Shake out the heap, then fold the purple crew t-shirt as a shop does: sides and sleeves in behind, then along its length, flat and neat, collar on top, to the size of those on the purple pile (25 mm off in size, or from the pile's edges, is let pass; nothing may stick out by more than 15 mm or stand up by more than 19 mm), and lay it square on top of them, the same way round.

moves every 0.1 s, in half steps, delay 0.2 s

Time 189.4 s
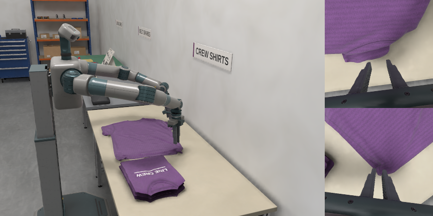C521 R525731701504600499561499579018e477629637 L515735823520598507467500594043e421644832

R484518495503548501496e500506504
R485516497503548501500e500508504 L496502497
R485516497501548502500 L497500499497500499497
R486522496502542503500 L497504499
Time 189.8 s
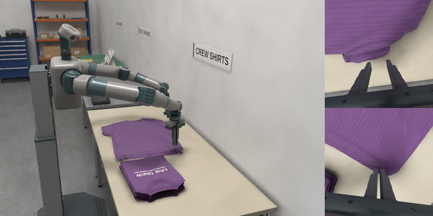C521 R523735700502600499580499559008e477631637 L515736823520598507467500594043e421644832

R490526499502534503500 L497506499
R495532498501522502500 L497510499500500500500
R498538501500512500503 L497514499
R503540501500504500503 L497516499
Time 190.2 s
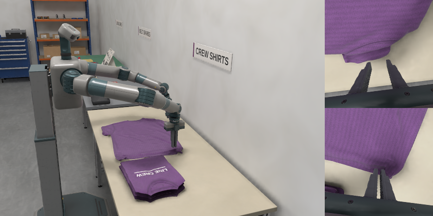C521 R521738700500600500593500538008e477632637 L515736823520598506467501594043e421645831

R509536504502500499497 L496518500
R520524507 L496518500
R531512510 L497518499
R539502513499500498500 L497516499
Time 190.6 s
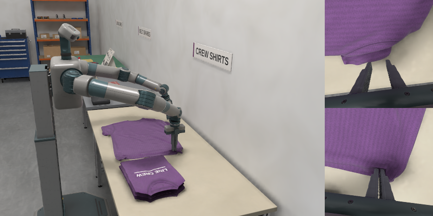C521 R521745700500600500594500533004e476637639 L515739823519598506467500594040e421646830

R542500513 L497518499
R542498513 L496516500
R539498513 L496516500
R531498510 L496512500
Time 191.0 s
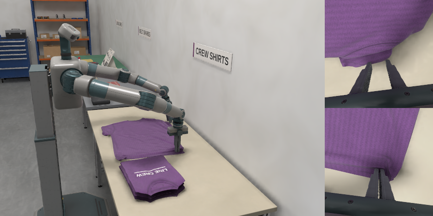C521 R527747702500600500594500533004e477640644 L515742823520598506467500594040e421648829

R523498508 L497508499
R514498504 L497504499
hold
hold
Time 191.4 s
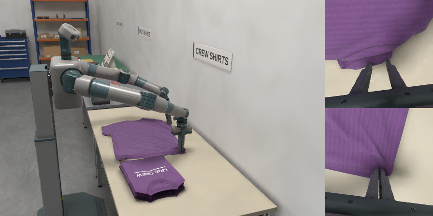C521 R533747703500600500594500533004e477642650 L515745823520598506467500594040e422650828

hold
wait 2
R498500501 L497500499
R498502501 L498502501
R497506499 L498504501
